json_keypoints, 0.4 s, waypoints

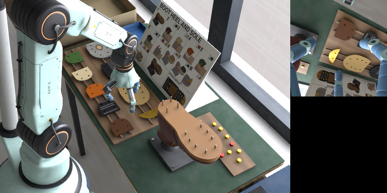R 281 91 985, 1 -1 -100, 11 99 0, 93, tips 0 -56 147, 46 27 147, -46 27 147. Base. Camera -129 -738 1947, 35 60 -72, 86 -50 1
{"arm": {"points": [279.7, 91.6, 1105.1, 274.4, 35.1, 985.3, 286.9, 146.9, 984.9], "thumb": [0.0, -56.3, 146.7], "index": [46.1, 26.6, 146.7], "middle": [-46.1, 26.6, 146.7]}, "base": [0.0, 0.0, 0.000]}

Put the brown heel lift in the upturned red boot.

{"arm": {"points": [261.7, 112.7, 1025.2, 262.5, 60.9, 904.9, 264.1, 165.5, 905.4], "thumb": [0.0, -53.5, 146.8], "index": [46.0, 26.7, 147.1], "middle": [-46.0, 26.7, 147.1]}, "base": [-0.1, 0.0, 0.000]}
